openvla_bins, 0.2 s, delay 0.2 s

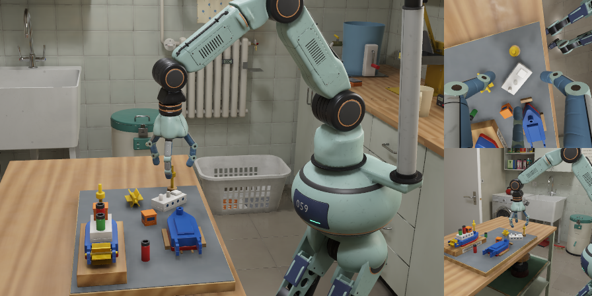R -135 46 1570, -1 92 39, 83 23 -51, 86, tips 0 -51 147, 44 25 147, -44 25 147. Base. Camera 676, 3 -95 -31

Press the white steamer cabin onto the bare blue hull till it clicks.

127 128 128 126 128 129 156 128 128 128 128 128 128 128 128 128 128 128 128
